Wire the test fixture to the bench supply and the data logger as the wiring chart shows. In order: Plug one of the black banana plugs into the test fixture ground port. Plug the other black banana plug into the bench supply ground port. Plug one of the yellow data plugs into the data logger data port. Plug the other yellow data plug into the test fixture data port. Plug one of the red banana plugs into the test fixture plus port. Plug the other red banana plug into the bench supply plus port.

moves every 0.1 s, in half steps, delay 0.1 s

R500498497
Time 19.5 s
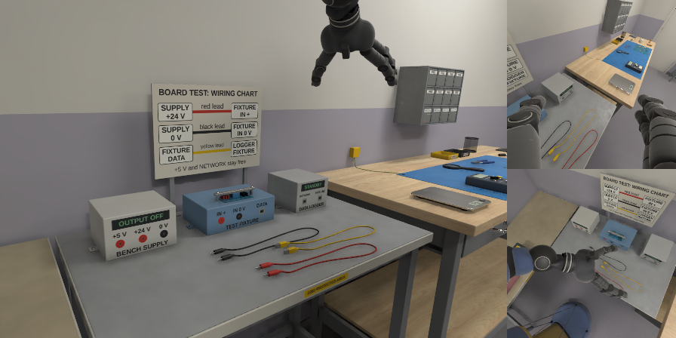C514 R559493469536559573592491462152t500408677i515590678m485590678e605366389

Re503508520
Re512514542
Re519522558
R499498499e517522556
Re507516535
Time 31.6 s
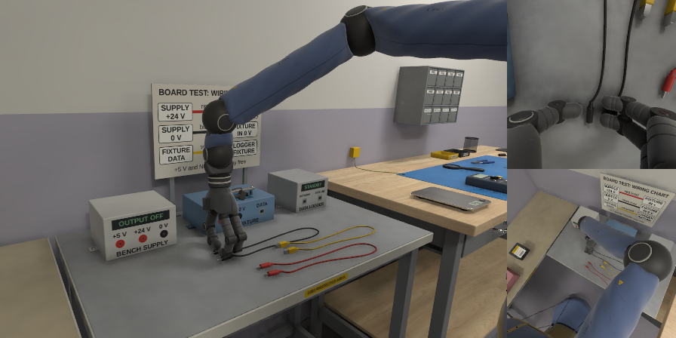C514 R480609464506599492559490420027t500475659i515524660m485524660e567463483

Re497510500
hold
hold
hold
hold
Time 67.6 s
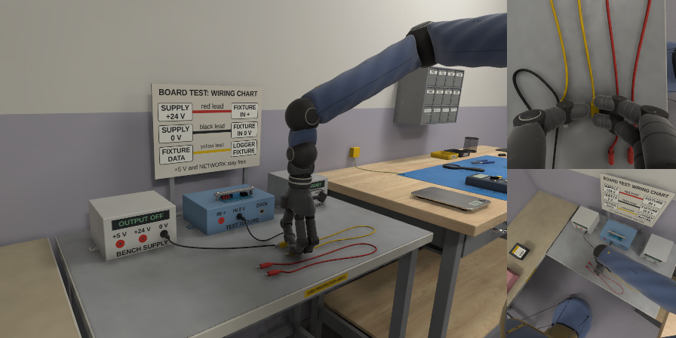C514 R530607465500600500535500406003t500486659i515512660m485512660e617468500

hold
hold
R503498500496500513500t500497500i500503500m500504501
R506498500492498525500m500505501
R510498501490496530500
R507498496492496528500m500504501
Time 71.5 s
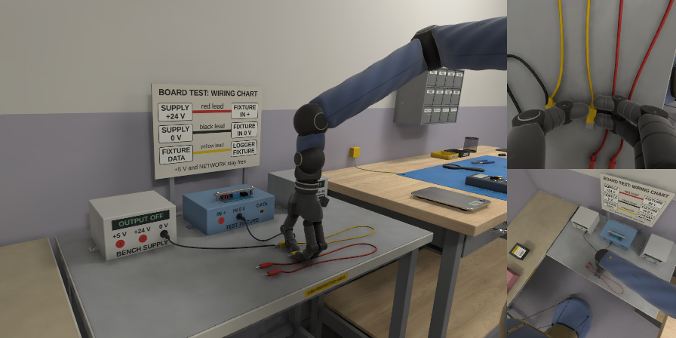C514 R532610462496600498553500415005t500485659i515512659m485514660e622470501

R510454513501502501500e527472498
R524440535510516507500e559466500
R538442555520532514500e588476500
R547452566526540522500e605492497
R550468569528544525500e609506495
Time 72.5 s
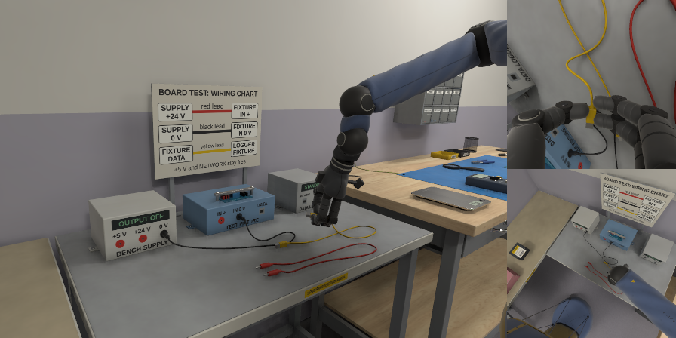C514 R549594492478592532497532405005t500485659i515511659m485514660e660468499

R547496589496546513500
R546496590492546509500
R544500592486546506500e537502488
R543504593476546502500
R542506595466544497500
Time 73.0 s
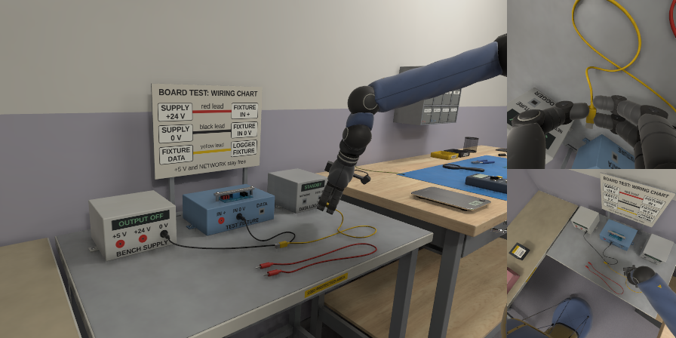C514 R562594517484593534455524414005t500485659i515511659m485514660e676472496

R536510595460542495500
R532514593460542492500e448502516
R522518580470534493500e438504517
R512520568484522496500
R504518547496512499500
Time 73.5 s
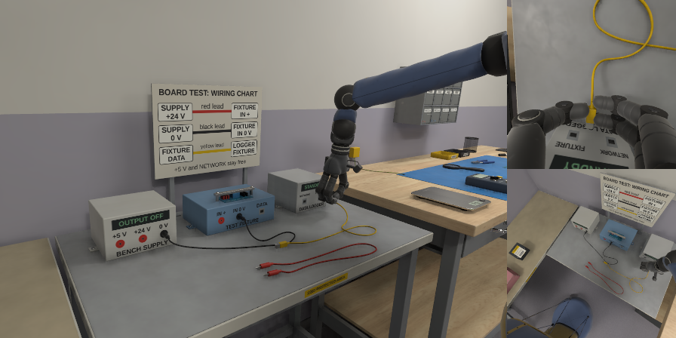C514 R571598542496600505426501433005t500485659i515511659m485514660e668472498

R499512527501504499500
R497506511
hold
hold
hold
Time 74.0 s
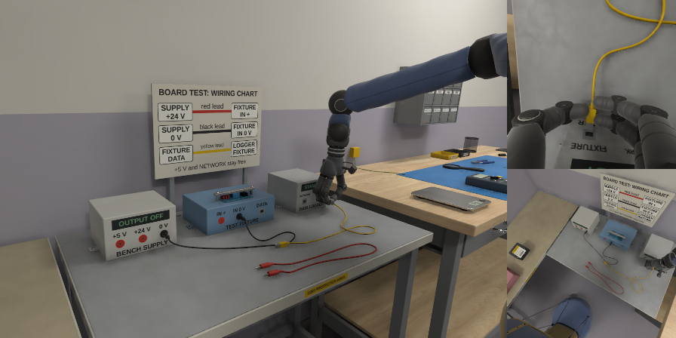C514 R571602549497600503423500436005t500485659i515511659m485514660e663474499

R496494501500494500500
R493492504500490500500
R492494506501492501500
R493496504
R496496504
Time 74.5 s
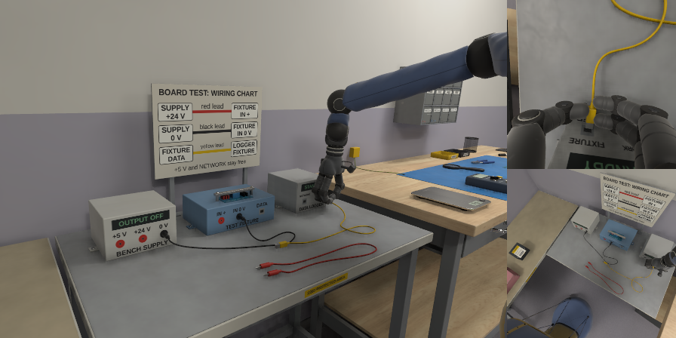C514 R570601550497600503426500433005t500485659i515511659m485514660e662474499

R494496506500500500500
hold
R499496499
hold
hold
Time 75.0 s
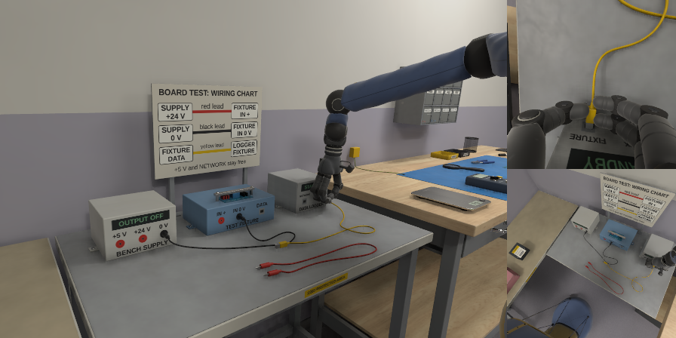C514 R569601552497600503426500433005t500485659i515511659m485514660e660474499

R497496500
R494496503
R492494506
R490494507
R492494509
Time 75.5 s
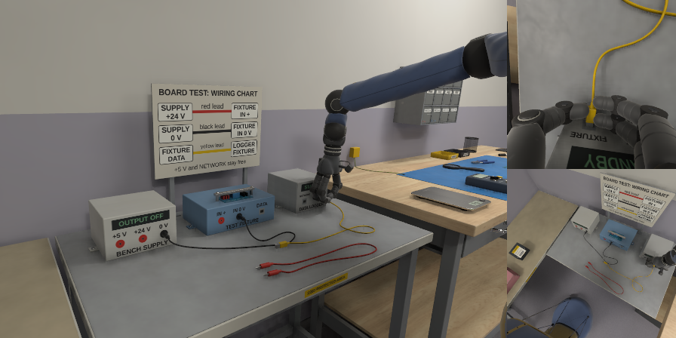C514 R568601553497600503426500433005t500485659i515511658m485514660e659474500

R492494509
R487494510
R486496514
R487496513t500518488m500484491
hold
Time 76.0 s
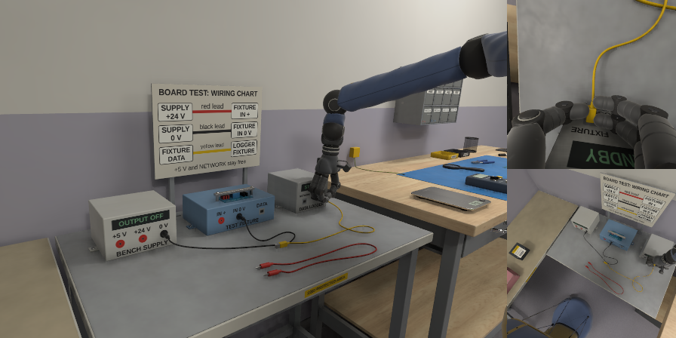C514 R567601555497600503426500433005t500485659i515511658m485514660e657474500

R492494506
R496494501
R499494499
hold
hold
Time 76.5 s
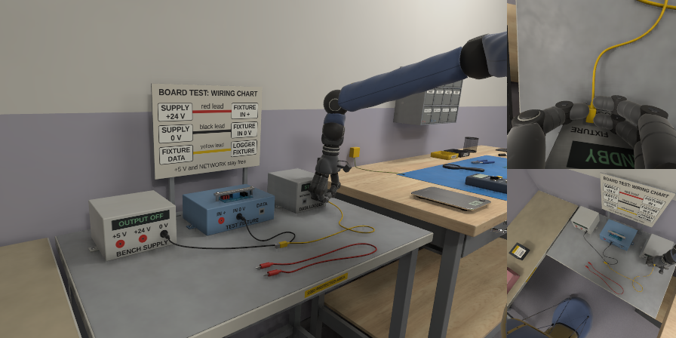C514 R567601554497600504426500433005t500485659i515511658m485514660e658474500

R499494496
R500494492
hold
hold
hold
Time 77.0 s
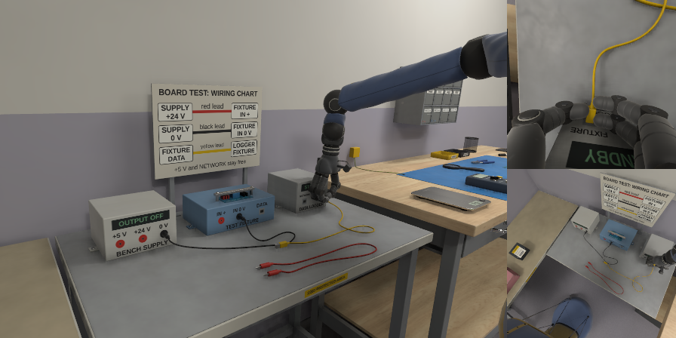C514 R567601554497600503426500433005t500485659i515511658m485514660e658474500

Rt500512492i500493496m500490494
Rt500500497i500504500m500501498
Rt500491500i500512501m500509499
Rt500489501i500513502m500510500
Rt500489502m500509501
Rt500496500i500504501m500504501
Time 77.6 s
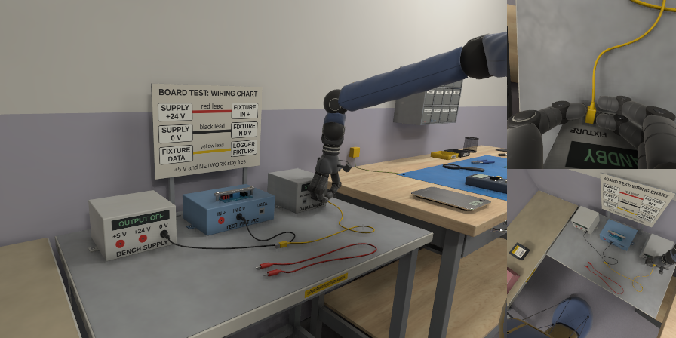C514 R567601554497600503426500433023t500476659i515522660m485522660e659474500

Rm500501500
hold
Rt500501500
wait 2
R500494494
R500478483500498500500e504490499
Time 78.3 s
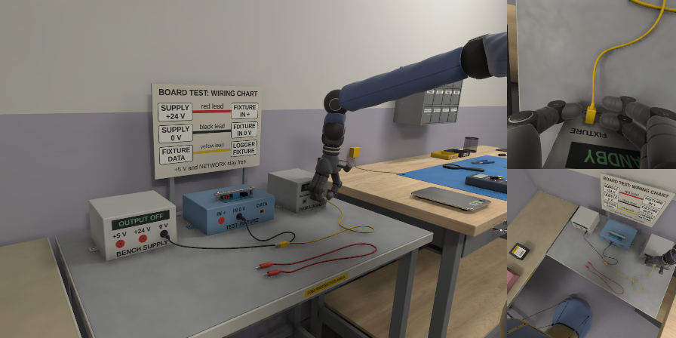C514 R568601554497600503426500433027t500474659i515524660m485524660e658474500

R498460465504494501500e518484496
R487452442520480503500e544482490
R476456420534466505500e559486486
R466468407541460507500e554494486
R460476404541458507500e538502490
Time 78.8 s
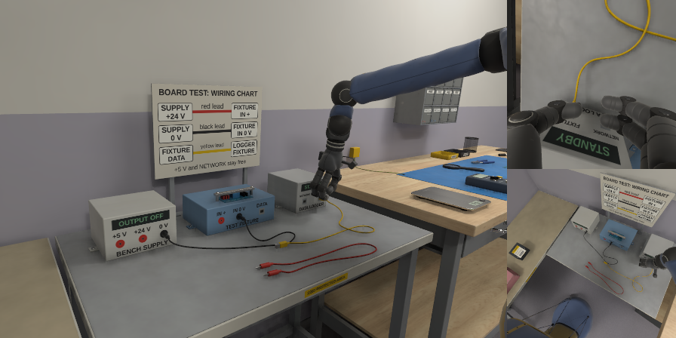C514 R564592540492598519439511421027t500474659i515524660m485524660e668470498

R454486404534456503500e516502496
R450490403527454498500
R449494404517456494500
R447496403510454490500e459494510
R447498406504454487500e449492512
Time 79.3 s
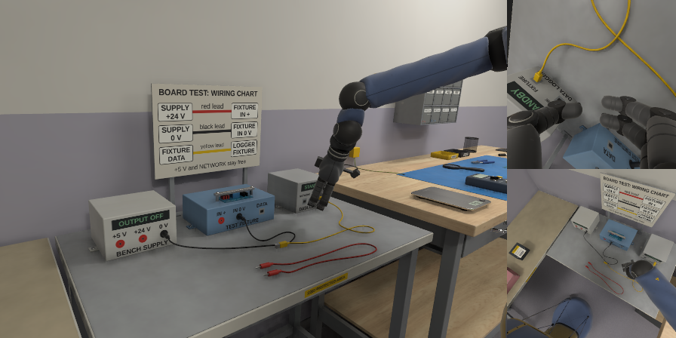C514 R551590516480590538475532409027t500474659i515524660m485524660e669469497

R447502406499454484500e441490512
R447506408489454480500e424486512
R444508414480454475500
R446508421472456469500
R452514430467460468500
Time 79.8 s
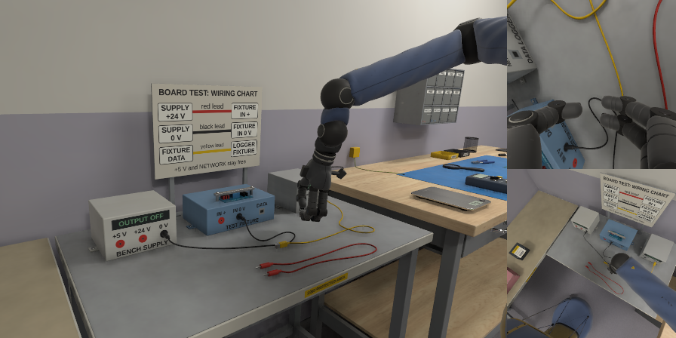C514 R538592492484596522521525406027t500474659i515524660m485524660e649465500

R459518439470466473500
R466520449476470479500e411500499
R477520463486480486500e436504499
R486518477
R497512489
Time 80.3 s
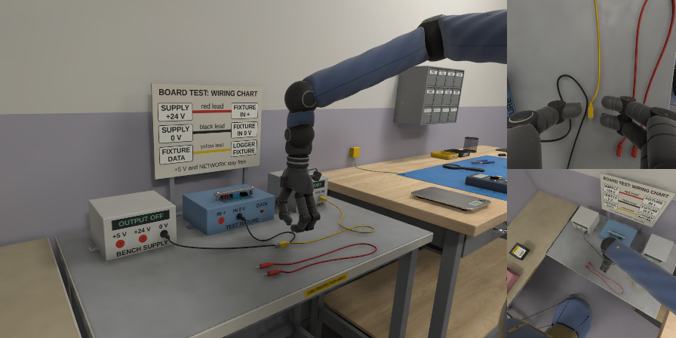C514 R529598478501600501547500412027t500474659i515524660m485524660e624463500

R499502496
hold
hold
R499498496t500504500i500496500m500496500
R496500496499498501500t500505500i500495500m500495500
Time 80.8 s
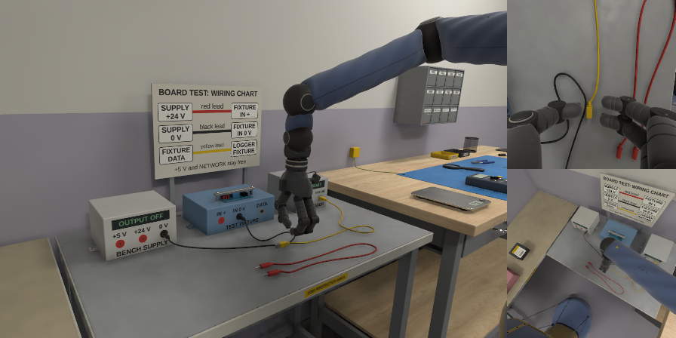C514 R529599477500600500547500412027t500475659i515524660m485524660e623465500

R493502496i500495500m500495500
R494504497500498503500t500503500i500495500m500495500
R493506496499498504500t500503500i500495500m500495500
R492506497497498506500t500503500i500495500m500495500
R492504497496496507500t500504500i500495500m500495500
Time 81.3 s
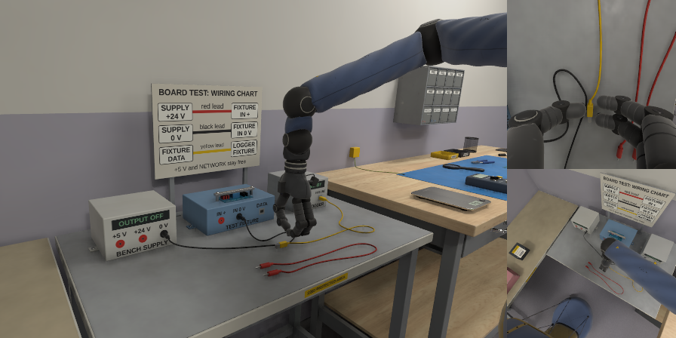C514 R527601477498600499549500413013t500481659i515516660m485516660e623466500

R492504497496494507500t500504500
R493504496496494510500t500504500
R494506497496496510500t500503497i500496498m500497498
R496506499494496509500t500500499i500499500m500499500
R494508497494494509500t500501500m500500501
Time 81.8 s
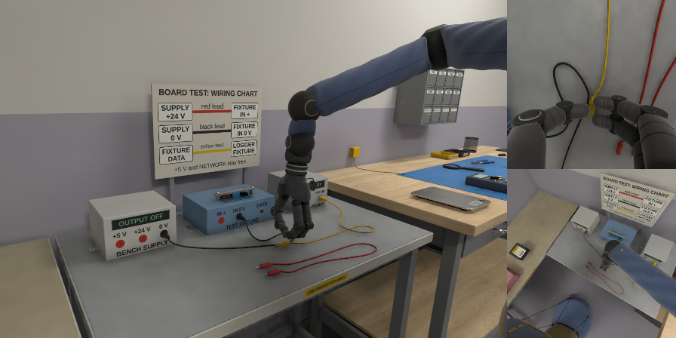C514 R525603477491599494553500415003t500486658i515511659m485511659e628469501

R494508497496496507500i500501501m500501501
R497508497497498506500
R497506497499498504500i500501500
R497506497
R499506496
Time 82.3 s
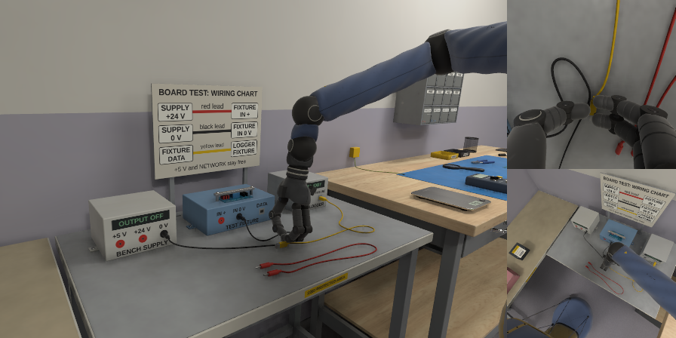C514 R524606477487599491556500417003t500487658i515512660m485512660e631473502

R500504497
R500502497
R500500497
R500500497
R500500497
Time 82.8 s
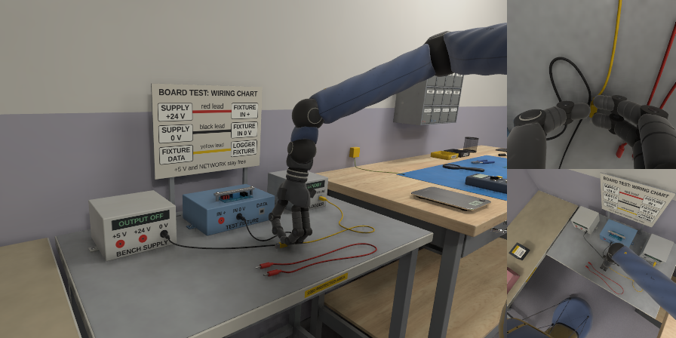C514 R524607477486599491555500417003t500487658i515512660m485512660e631473502

R500502497
R500502497
R500496497
Rm500501501
hold
hold
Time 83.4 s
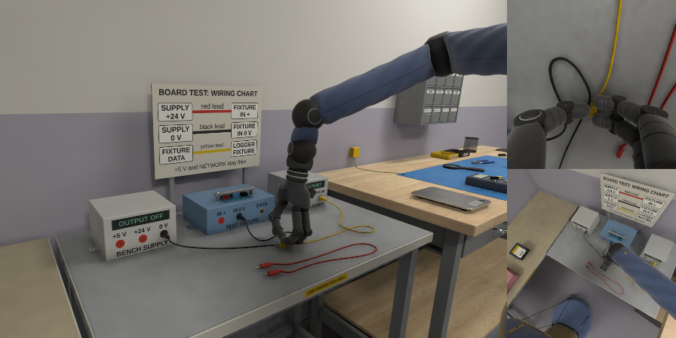C514 R524607477486599491555500417003t500487658i515512660m485512660e631474502

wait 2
R503498494
R503500492501500499500
R504500487
R504500487
R507500487
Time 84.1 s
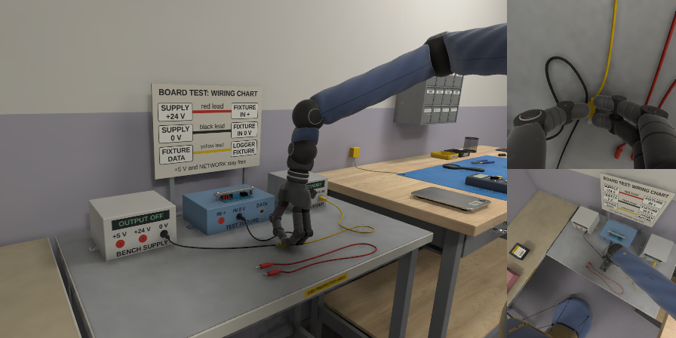C514 R524607475487599491555500417003t500486659i515512660m485511659e631474502

R507500487500502500500
R506500486500506500500m500501501
R506500486500512500500
R504500487501520499500m500499500
R501500490503526494500
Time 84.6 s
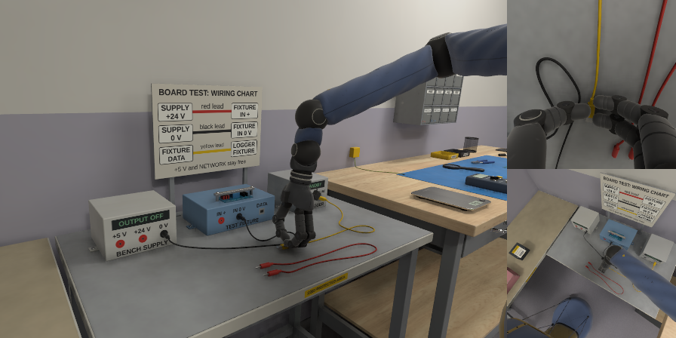C514 R526608473487599492550500413003t500487658i515512660m485513661e632474502

R499498493504528490500m500499499
R496498496506526486500t500499502
R494498500507516482500
R493496504507504482500t500498502e435484495
R493496507503498489500e455486495
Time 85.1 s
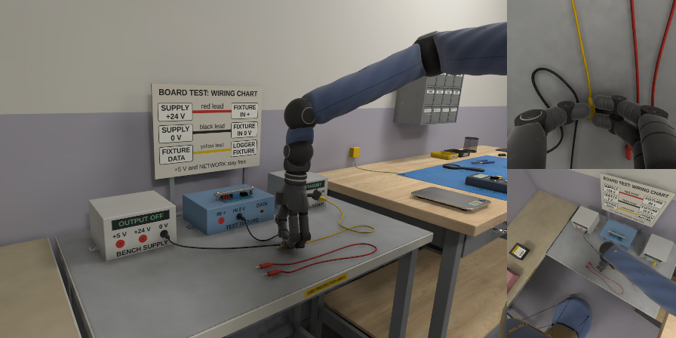C514 R525607473498600500532500405002t500488658i515512660m485512660e620473501

R494496506501494496500e480494497
R500498503501494499500m500501501e497502500
Rt500500499
hold
Rt500501499
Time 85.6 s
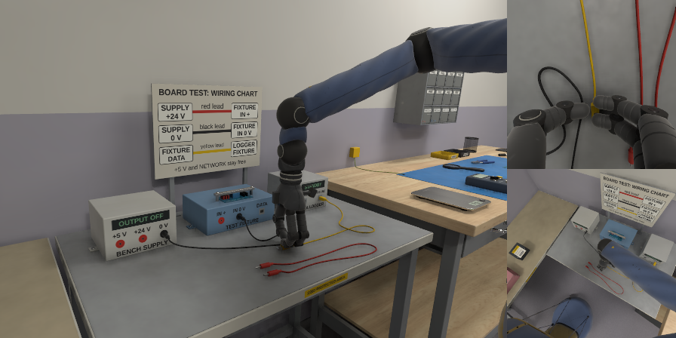C514 R525607474500600500535500406004t500486659i515512660m485512660e617472500

hold
hold
hold
R501500499496498513500t500497500i500503500m500503500
R504502499492496525500m500504500
R510500499490496530500m500504500
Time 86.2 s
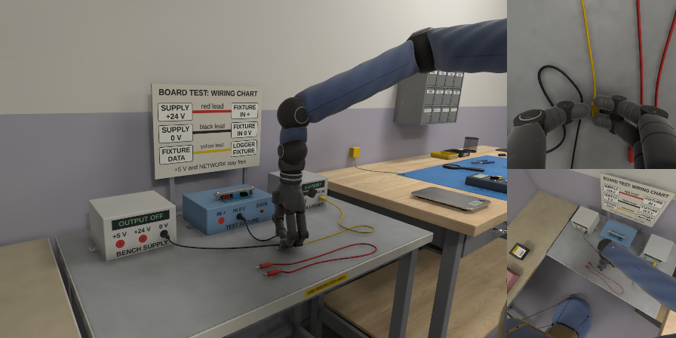C514 R525607474497600499536500407004t500486659i515513660m485512660e621472501

R507498496489496528500m500504501
R503498494490496527500
R504498493492494523500
R504498493493488516500m500501501
R504498493497482506500m500500501
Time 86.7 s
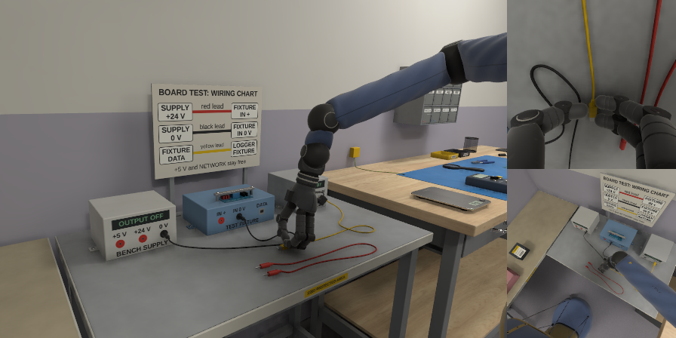C514 R526608473475596489540500408009t500484659i515515660m485516660e644479502

R503498492503482494500m500499500e479490502
R501500493507484487500m500498500e452478503
R500502489511488480500
R503506489514494477500
R500502492513498479500
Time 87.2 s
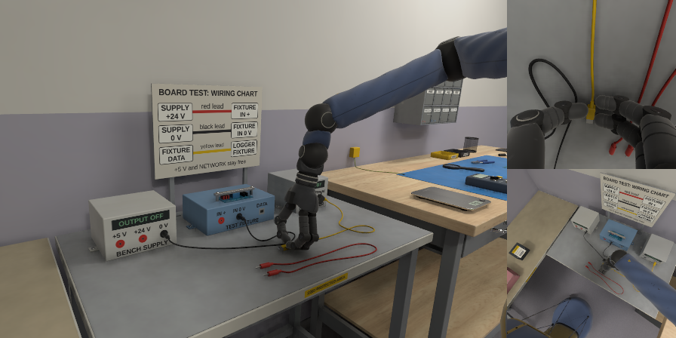C514 R527609471484598490553500415009t500483659i515515660m485515660e633475502

R499502496511498483500
R499502496508500486500
R500502497507500490500t500501500
Rm500499499
hold
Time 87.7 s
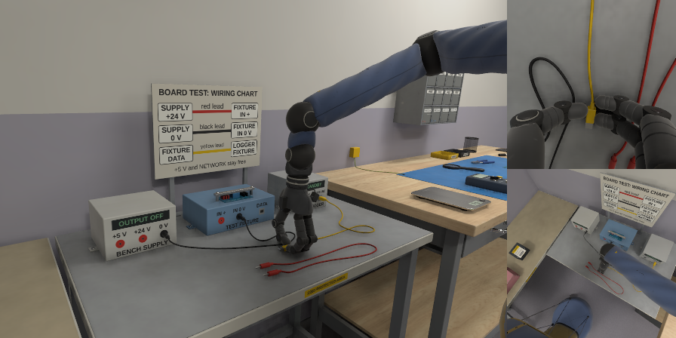C514 R527610471496600498554500416010t500483659i515515660m485516661e622473501

hold
hold
hold
hold
Ri500495500
R500500497
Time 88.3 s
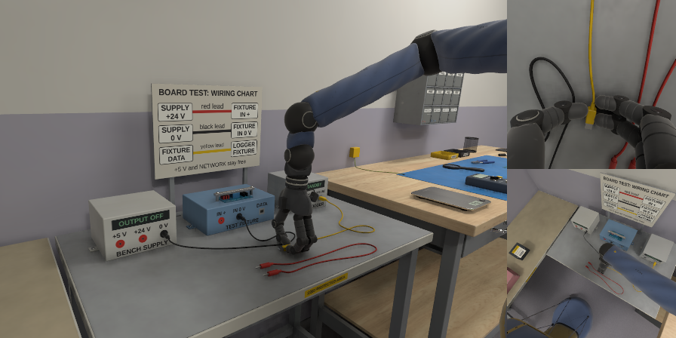C514 R527610471496600498554500416010t500483659i515515660m485516660e622473501

Ri500495500m500499500
Rt500504498i500498499m500497499
Rt500511494i500493496m500491496
R499500499t500517490i500488493m500486493
Rt500518489i500486492m500485492
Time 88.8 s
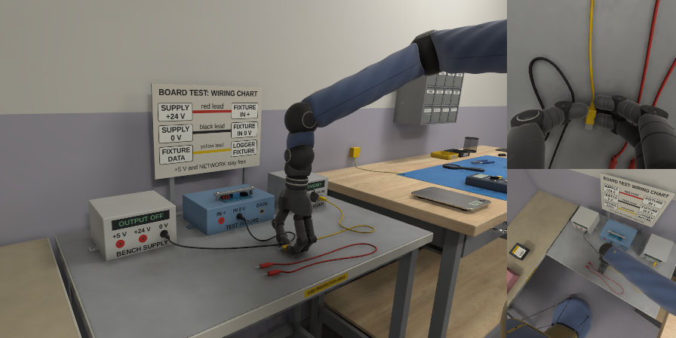C514 R527610471496600498554500416007t500484658i515512660m485515660e621473501

hold
Rm500485492
R500494497
R499476501500504500500t500514491i500489494m500487493
R497456508501510501500t500512493i500490496m500489495
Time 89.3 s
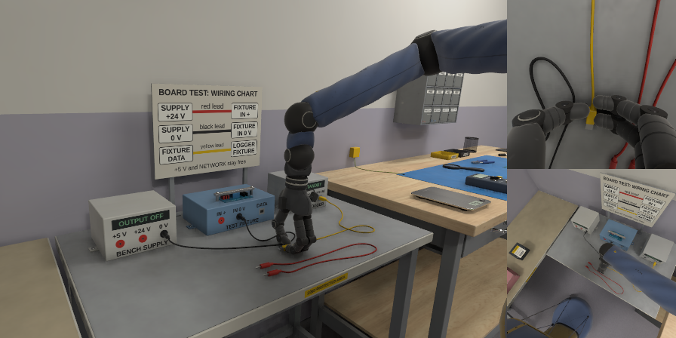C514 R527609472496600498553500415005t500485658i515511659m485515660e622473501

R499448518511528508500i500490495
R499454524518544515500t500513492m500488494
R497464528520552520500t500515490i500488493m500486493e538496501
R495474531517554523500t500517489i500486492m500485492e535500501
R492482537510558521500t500518489m500484492e527508501
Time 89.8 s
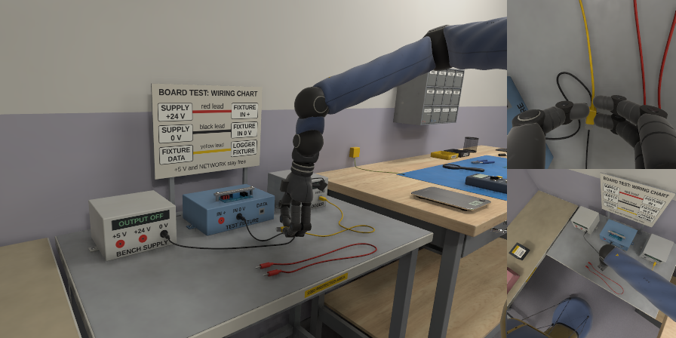C514 R526599478486598513522515404005t500485658i515511660m485515660e629470501

R492486540503560517500i500486492e521512501
R490490541496560513500e511512500
R489492542492558511500e508510500
R488496547486558506500
R485496550482558502500
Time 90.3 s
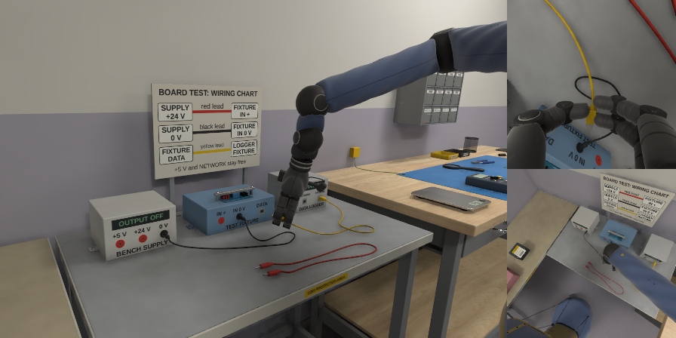C514 R523597490483596520465513407005t500485659i515511660m485515660e633471502

R483506548476556493500
R480506548474552489500
R478510548479544490500e446512497
R478514548486536492500t500516489m500485492
R482514538493520496500t500518488m500484491
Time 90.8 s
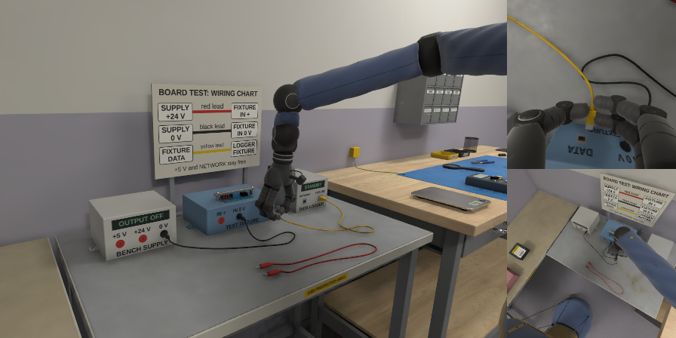C514 R518599504496600505427500432005t500486659i515511660m485515660e624474501

R485510524499506499500t500516490i500487493m500485493
R493504510
R499500501t500513492i500490495m500488494
Rt500514491i500489494m500487493
Rt500513492m500488494
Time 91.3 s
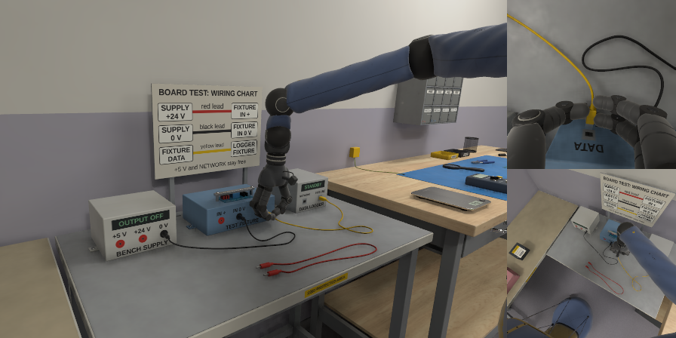C514 R516602509497600503423500436005t500485659i515511660m485514661e619476501

hold
Rt500514491m500487493
R499496496t500513492m500488494
hold
R497494500500498500500
R494492503500496500500t500514491m500487493
R493492504t500513492m500488494
R493494504
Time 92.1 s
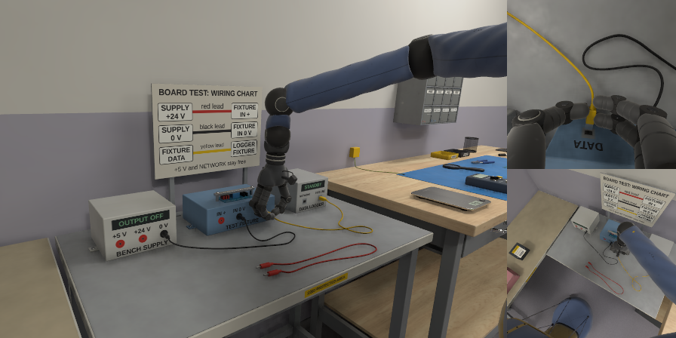C514 R515601509497600503424500435005t500485659i515511660m485514660e619476501

R494496506
R494496506
hold
hold
Rt500515491i500488494m500486493
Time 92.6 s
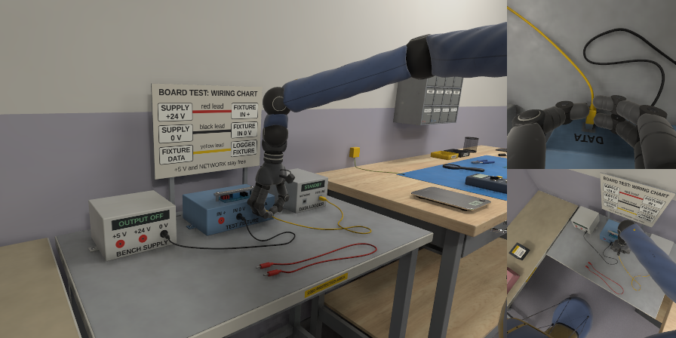C514 R514601511497600503424500435005t500485659i515511660m485515661e617476501

Rt500514492i500489495m500488494
hold
R497496500i500489494
R494496506
R493496507t500515491m500487493
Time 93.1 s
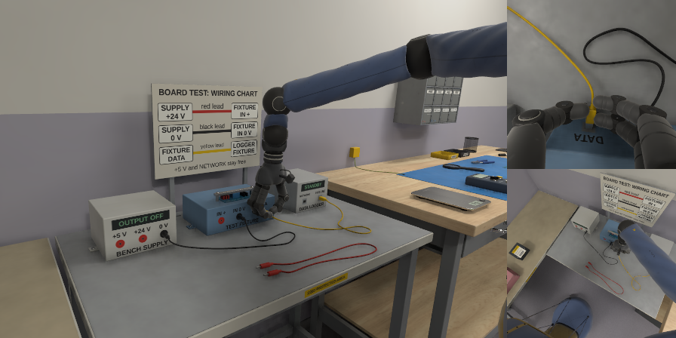C514 R513601511497600503424500435005t500485659i515511660m485515661e617476501

R492496509t500516490i500487493m500485492
R492496509t500518488i500486492m500484491
R492496511t500519487i500485491m500483490
R490496513
R489496514
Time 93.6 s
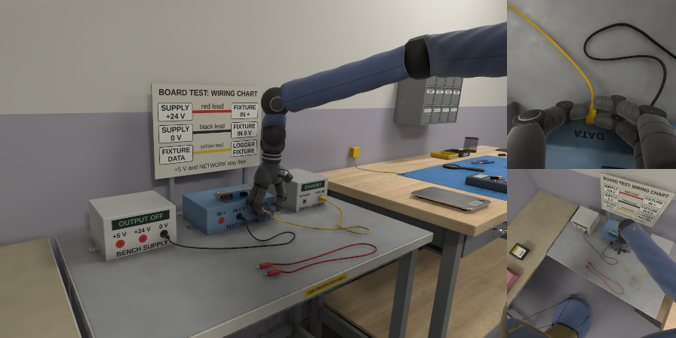C514 R512601513497600503424500435005t500485659i515511660m485514661e615476500

R492496511
hold
R494494506
R497494500
R499494499
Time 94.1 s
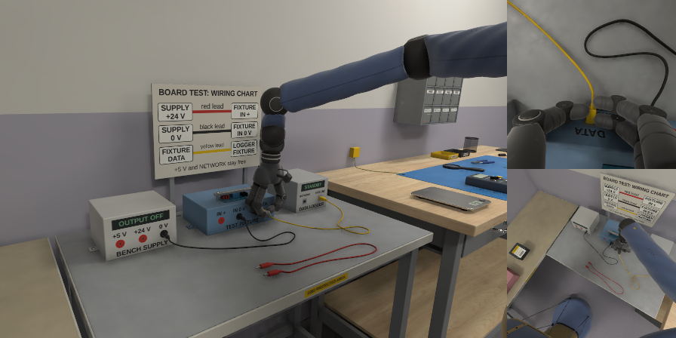C514 R512601514497600503424500435005t500485659i515511660m485514661e615477500

hold
hold
R501494496
R503494494
R503494494
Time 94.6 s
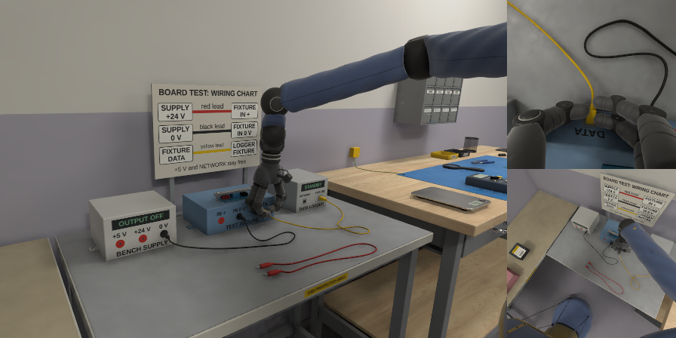C514 R512601514497600503424500435005t500485659i515511660m485514661e616476500

hold
hold
R501496496
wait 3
Rt500517488i500487492m500485491
Rt500508494i500495496m500493495
Rt500496498i500507499m500504498
Rt500489501i500513500m500509499
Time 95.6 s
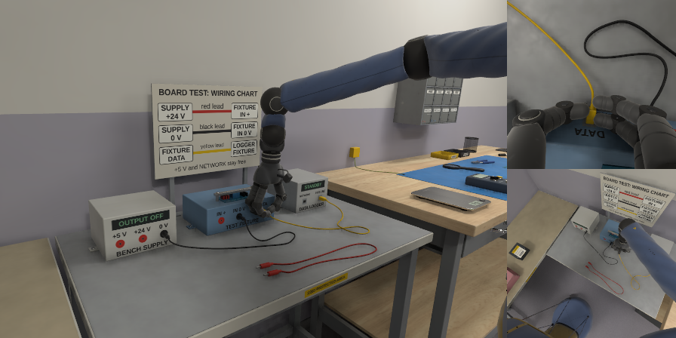C514 R512601513497600503424500435005t500485659i515511660m485514661e616476500

Rt500488502i500514501m500510500
Rt500492500i500509501
Rt500498499i500503500m500503500
hold
hold
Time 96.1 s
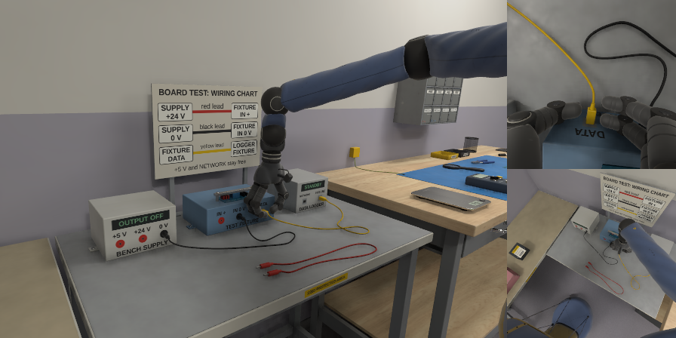C514 R512601513497600503424500435028t500474658i515524660m485525660e616476500

hold
R503490492501498501500
R508472475503494500500
R514458452510486504500
R514458432523472514500
R514466418535458521500
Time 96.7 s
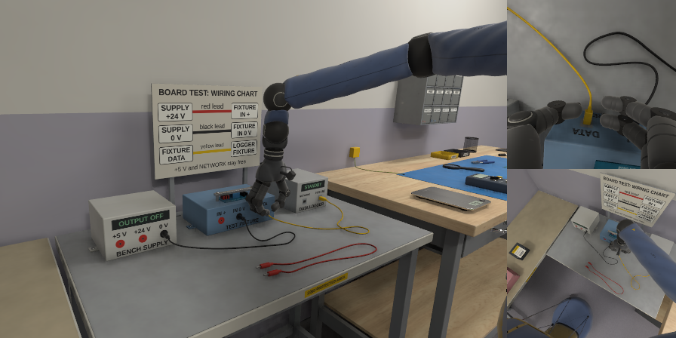C514 R514597509495600506427501431028t500474658i515524660m485525660e620474501

R509476411540454522500e559494503
R507482405537450517500e538498501
R504490400528446506500e514498500
R504496391521442496500e492500500
R501498391515440487500e473494499
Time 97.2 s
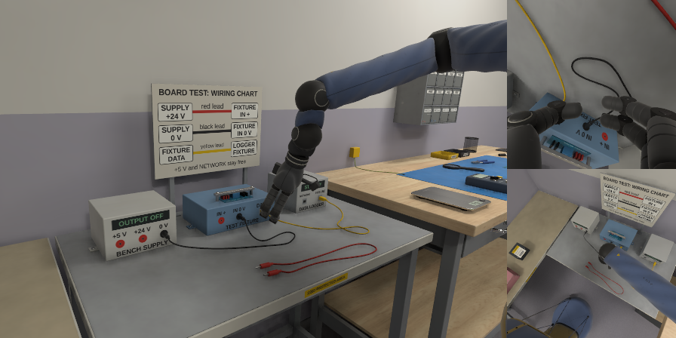C514 R516591486473592529462518409028t500474658i515524660m485525660e631471501

R502502398506442480500e460490497
R500506409491446472500e453490496
R497506424479452465500e442488493
R495510436470456459500e435488492
R495512445467460459500e431494490
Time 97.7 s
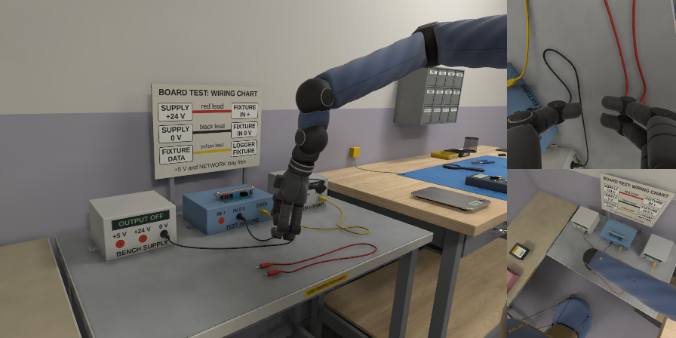C514 R517593461479596516515520403028t500474658i515524660m485525660e619468500

R494514452467466465500e432504489
R496516462474474475500
R497520472486484486500
R500518480494492494500
R501508490
